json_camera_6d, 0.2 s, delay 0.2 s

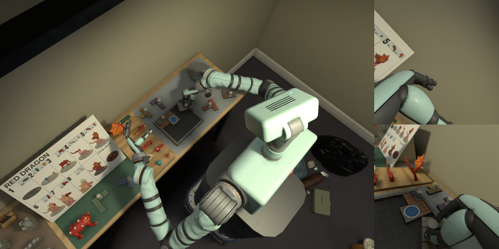R -4 -100 1345, -15 77 62, -97 -22 4, 3, tips 13 28 104, 13 50 105, 6 38 53. L -193 7 1077, 38 -88 29, 92 36 -12, 81, tips 13 10 103, 18 -89 104, 3 -89 105. Base. Camera 1265, 6 -40 -91
{"right": {"position": [-0.004, -0.100, 1.345], "rotation": [-0.172, 0.599, -0.782, -0.974, -0.221, 0.045], "gripper": 0.003, "thumb": [0.013, 0.028, 0.104], "index": [0.013, 0.050, 0.105], "middle": [0.006, 0.038, 0.053]}, "left": {"position": [-0.193, 0.007, 1.077], "rotation": [-0.005, -0.312, -0.950, 0.924, 0.361, -0.124], "gripper": 0.081, "thumb": [0.013, 0.010, 0.103], "index": [0.018, -0.089, 0.104], "middle": [0.003, -0.089, 0.105]}, "base": [0.000, 0.000, 0.000]}

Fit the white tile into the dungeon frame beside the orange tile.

{"right": {"position": [-0.038, -0.046, 1.323], "rotation": [-0.550, 0.420, -0.722, -0.762, -0.607, 0.227], "gripper": 0.000, "thumb": [0.014, 0.034, 0.102], "index": [0.014, 0.044, 0.103], "middle": [0.006, 0.038, 0.054]}, "left": {"position": [-0.193, 0.008, 1.078], "rotation": [-0.005, -0.312, -0.950, 0.924, 0.361, -0.123], "gripper": 0.081, "thumb": [0.013, 0.010, 0.103], "index": [0.018, -0.089, 0.104], "middle": [0.003, -0.089, 0.105]}, "base": [0.000, 0.000, 0.000]}
